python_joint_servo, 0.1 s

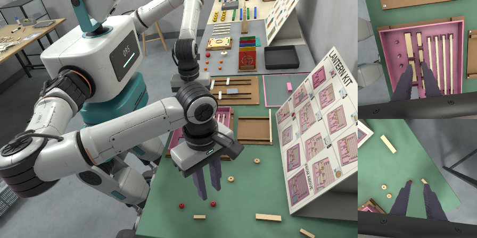R joints 111 64 -105 99 -80 93 -102, 453 -365 123, 0 0 -100, -70 -71 0, 30. L joints 115 9 -113 108 -71 66 2, 352 -7 61, 0 -1 -100, 100 4 0, 22. Torso joints 272. Base. Camera 548 -725 647, -27 74 -62, 96 22 -16
right.servo_j([1.944, 1.126, -1.826, 1.721, -1.402, 1.631, -1.785])
right.gripper.move(0.030)
left.servo_j([2.010, 0.158, -1.964, 1.892, -1.231, 1.149, 0.043])
left.gripper.move(0.022)
torso.move(0.272)
base.move(0.000, 0.000, 0.000)

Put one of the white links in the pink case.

right.servo_j([1.945, 1.125, -1.826, 1.721, -1.402, 1.633, -1.784])
left.servo_j([2.023, 0.302, -2.008, 1.950, -1.248, 1.163, -0.039])
